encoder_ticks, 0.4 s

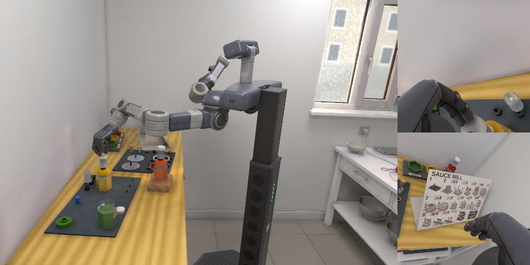R joints -36 103 47 110 -80 -115 -67, 416 -264 402, 0 0 -100, 100 0 0, 96, tips 15 -12 123, 21 106 124, 4 106 125, -13 107 122, -28 104 102. L joints 66 92 -90 86 56 -86 86, 525 471 201, 1 -1 -100, -43 -90 0, 14, tips 15 -33 125, 24 -61 126, 6 -61 125, -10 -40 66, -21 -39 59. Torso joints 639. Base. Camera -525 1395 739, 48 -83 -30, -86 -51 6
1638,3218,2580,3299,1140,734,1282,96,15,-12,123,21,106,124,4,106,125,-13,107,122,-28,104,102,2803,3100,1018,3023,2682,1073,3023,14,15,-33,125,24,-61,126,6,-61,125,-10,-40,66,-21,-39,59,639,0,0,2048

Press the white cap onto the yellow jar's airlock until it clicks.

1635,3215,2581,3295,1143,737,1289,96,15,-12,123,21,106,124,4,106,125,-13,107,122,-28,104,102,2799,3077,1003,3015,2661,1089,3029,14,15,-33,125,24,-62,125,6,-61,125,-10,-40,66,-21,-39,60,639,0,0,2048
